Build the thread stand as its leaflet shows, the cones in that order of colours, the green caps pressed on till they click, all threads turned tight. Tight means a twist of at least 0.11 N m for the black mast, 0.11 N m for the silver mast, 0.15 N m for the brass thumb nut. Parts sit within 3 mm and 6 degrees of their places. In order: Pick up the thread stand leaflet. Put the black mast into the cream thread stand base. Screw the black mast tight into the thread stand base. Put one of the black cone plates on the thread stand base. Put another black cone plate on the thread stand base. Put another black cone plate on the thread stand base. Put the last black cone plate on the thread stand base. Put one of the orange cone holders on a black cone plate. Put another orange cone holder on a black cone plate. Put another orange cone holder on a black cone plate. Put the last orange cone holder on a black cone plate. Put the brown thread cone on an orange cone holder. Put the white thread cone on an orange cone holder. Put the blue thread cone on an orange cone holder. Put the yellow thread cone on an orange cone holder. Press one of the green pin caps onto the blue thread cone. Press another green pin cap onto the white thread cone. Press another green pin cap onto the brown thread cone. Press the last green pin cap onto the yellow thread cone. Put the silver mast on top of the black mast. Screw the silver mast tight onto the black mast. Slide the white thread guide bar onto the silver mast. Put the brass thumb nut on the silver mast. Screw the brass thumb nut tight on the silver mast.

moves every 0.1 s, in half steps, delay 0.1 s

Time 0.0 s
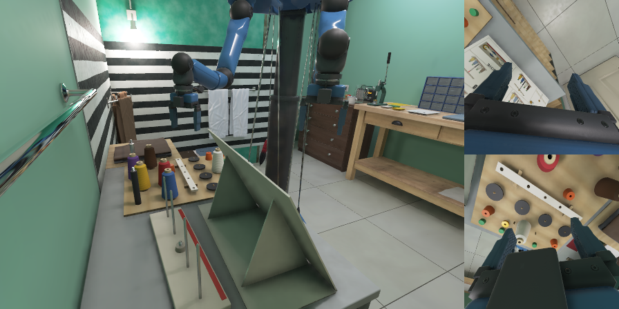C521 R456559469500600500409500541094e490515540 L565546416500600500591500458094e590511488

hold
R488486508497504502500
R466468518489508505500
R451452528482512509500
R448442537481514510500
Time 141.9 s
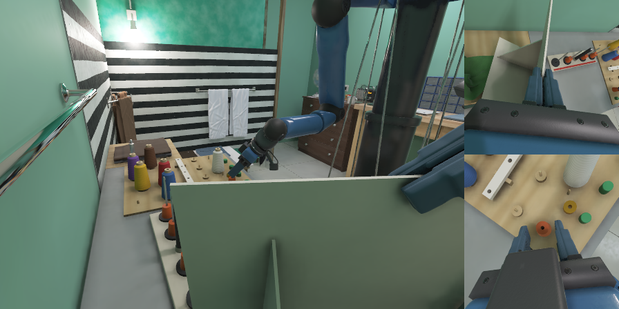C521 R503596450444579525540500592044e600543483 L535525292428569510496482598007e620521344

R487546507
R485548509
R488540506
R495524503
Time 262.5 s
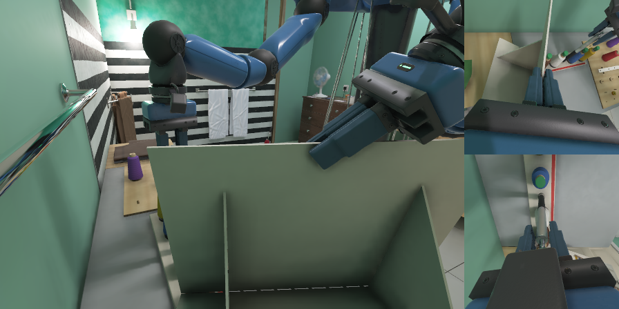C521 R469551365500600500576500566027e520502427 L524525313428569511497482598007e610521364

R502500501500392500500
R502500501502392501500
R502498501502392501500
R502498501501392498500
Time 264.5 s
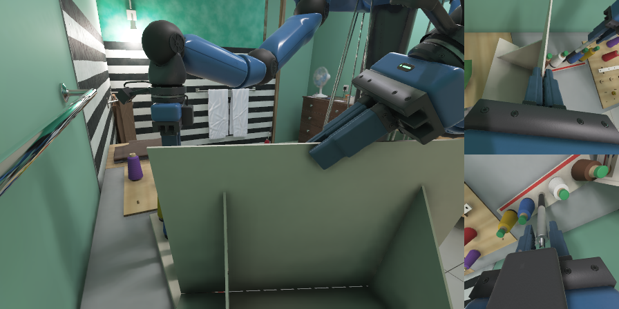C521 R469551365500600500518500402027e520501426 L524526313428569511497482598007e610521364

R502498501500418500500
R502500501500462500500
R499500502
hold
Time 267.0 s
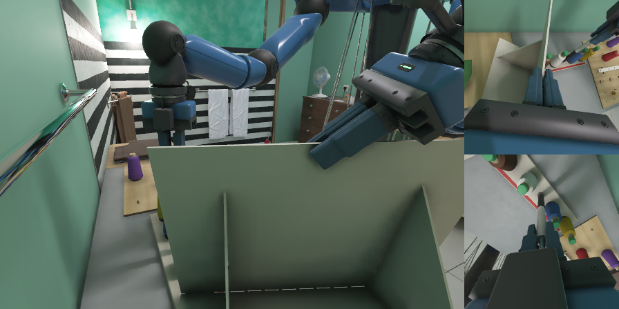C521 R469551365500600500402500520017e520502427 L524526313428569511497482598007e610521364

R499500502499608502500
R499500502500608503500
R499500502500608503500
R499500502499608502500
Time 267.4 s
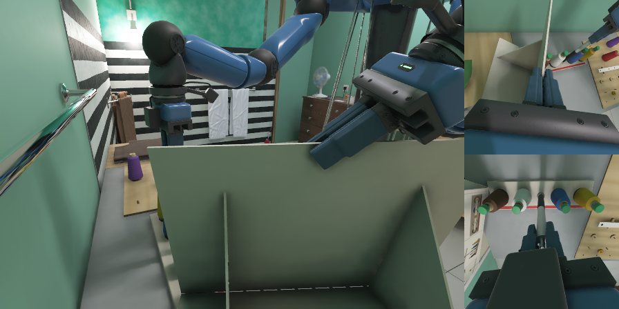C521 R469551365500600500449500586017e520502427 L524525313428569511497482598007e610521364

R499500502499608502500
R499500502500608503500
R499500502500608503500
R499500502500608500500
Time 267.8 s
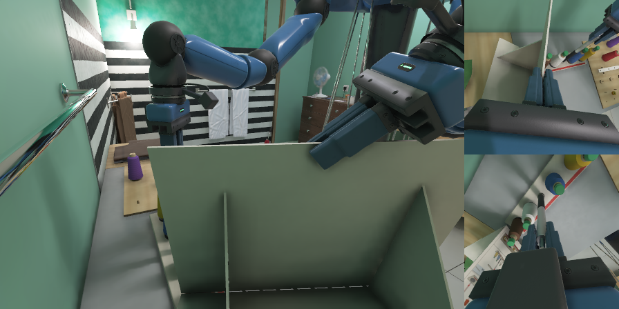C521 R469551365499600500530500595017e520502427 L524525313428569511497482598007e610521364

R499500502500608500500
R500500503499608502500
R499500502499608502500
R499500502499608502500
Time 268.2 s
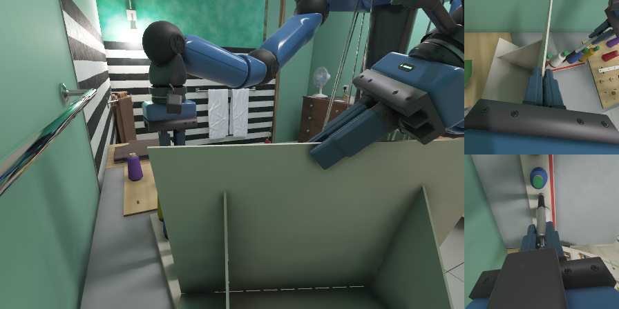C521 R469551365500600501591500542017e520502427 L524526313428569511497482598007e610521364

R499500502499608502500
R499500502499608502500
R499500502499582502500
R499500502500538503500
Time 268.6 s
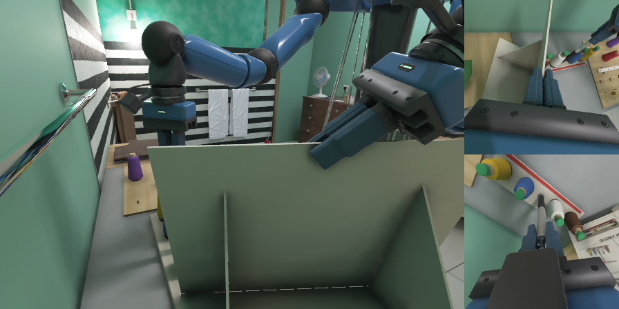C521 R469551365500600500593500463017e519501426 L524525313428569511497482598007e610521364

hold
hold
R499500502499500502510
hold
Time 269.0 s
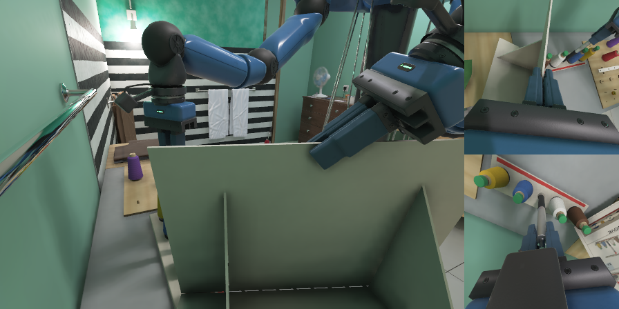C521 R469551365500600500589500454017e519501426 L524525313428569511497482598007e610521364

hold
hold
hold
hold
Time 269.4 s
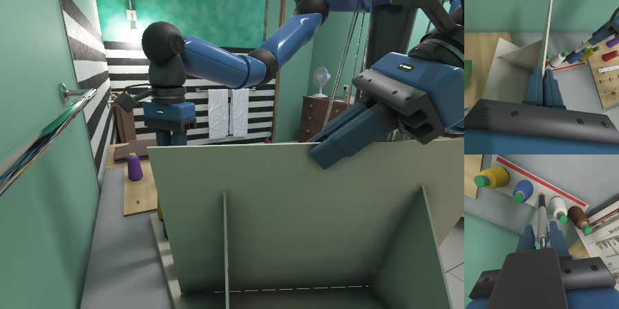C521 R469552365500600500589500454027e520502427 L524526313428569511497482598007e610521364

R503498500500492500500
R503498500502454501500
R502498501502412501500
R502498501500394500500
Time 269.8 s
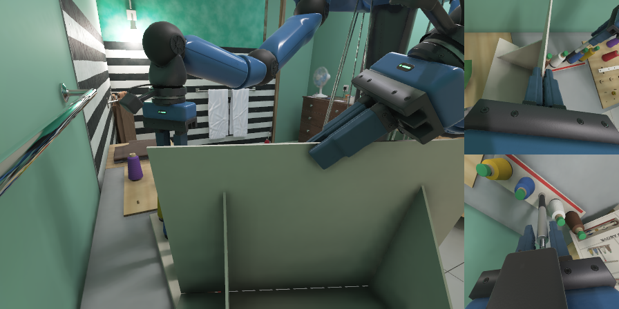C521 R469552365499600501598501478027e520502427 L524525313428569511497482598007e610521364

R500498503501392498500
R499498502501392498500
R500498500500392500500
R502500501500392500500
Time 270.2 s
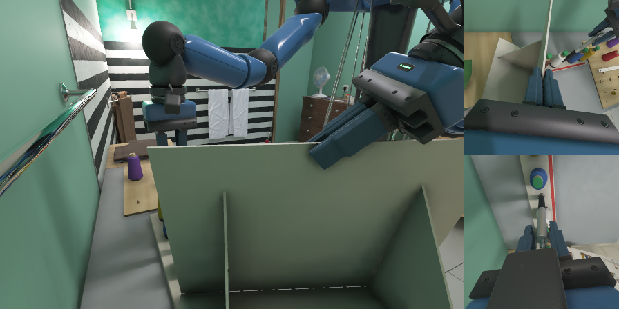C521 R469551365499600500582500558027e520501426 L524525313428569511497482598007e610521364

R502500501501392498500
R502498501501392498500
R500498500500392500500
R500500500500394500500
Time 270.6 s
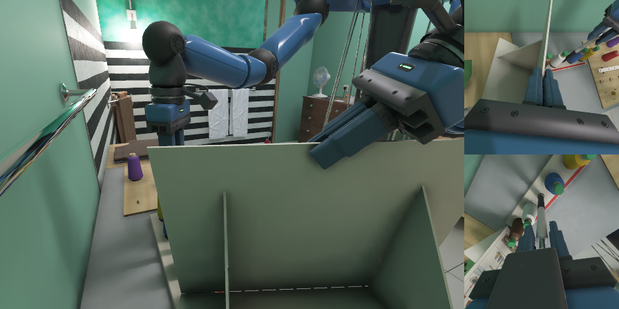C521 R469551365500600500512500599027e520502426 L524525313428569511497482598007e610521364

R500498503500394500500
R500498503500392500500
R502500501503392500500
R502498501503392500500
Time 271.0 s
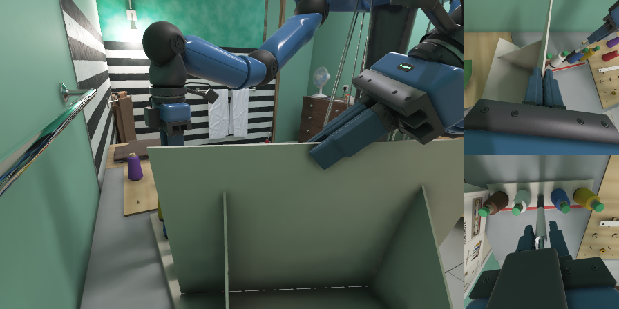C521 R469552365499600500435499576027e520502427 L524525313428569511497482598007e610521364

R500498500500392500500
R500500500500392500500
R502498501500392500500
R502498501500392500500
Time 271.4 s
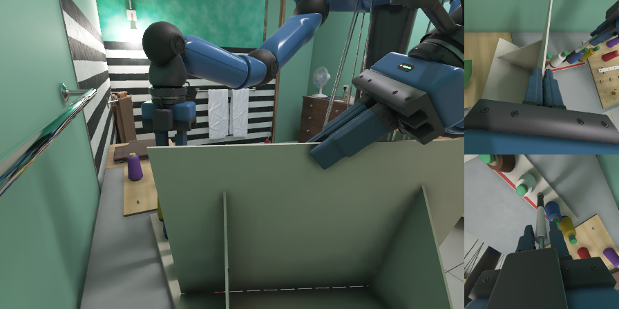C521 R469552365499600500400499502027e520502427 L524526313428569511497482598007e610521364

R500500503501392498500
R502500501503392500500
R500498500500392500500
R500498500500392500500
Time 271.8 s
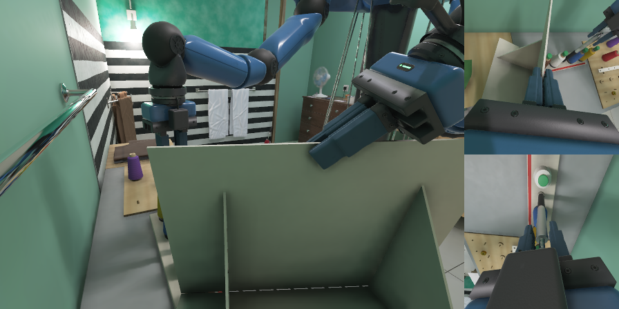C521 R469552365499600501432500427027e520501426 L524525313428569511497482598007e610521364

R502498501500392500500
R502498501500392500500
R502498501500394500500
R502498501500392500500
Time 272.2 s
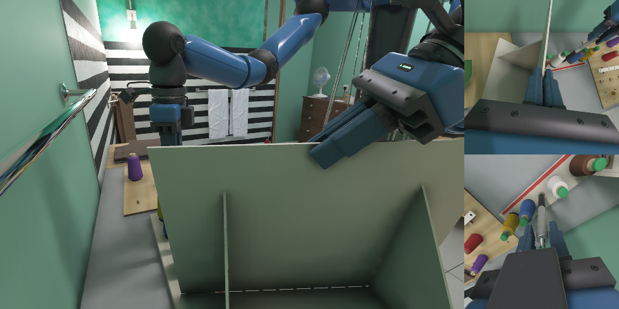C521 R469552365499600500508500400027e520502427 L524525313428569511497482598007e610521364

R502500501500398500500
R499500502500438500500
hold
R502498501500498500500
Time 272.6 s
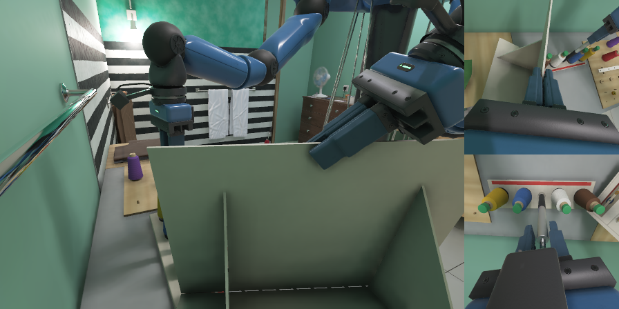C521 R469552365499600500562500422027e520502427 L524526313428569511497482598007e610521364

hold
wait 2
R500498500500500500473
hold
hold
